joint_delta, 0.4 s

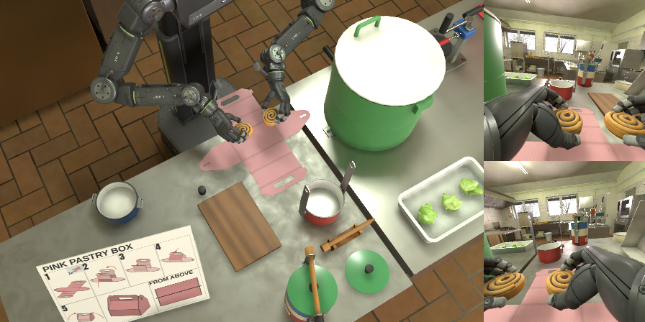R joints 2 47 -29 129 -3 -45 101, 483 -149 123, 46 63 -63, 88 -43 21, 47, tips 13 9 105, 18 65 105, 3 72 105, -10 69 102, -23 66 92. L joints 44 33 -76 116 -7 -52 119, 497 -45 122, 27 -73 -63, -96 -18 -21, 49, tips 12 -8 105, 18 -67 106, 4 -73 105, -11 -69 102, -23 -67 92. Torso joints 795. Base. Camera 1170 -662 1628, -36 26 -90, 61 79 -1

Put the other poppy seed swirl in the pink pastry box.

R460437490413422581500485t499511499i500499500m500493499r500498500l500500500 L436462499412409561530485t500491499i500501500m500507499r501501500l500500500 B500500500
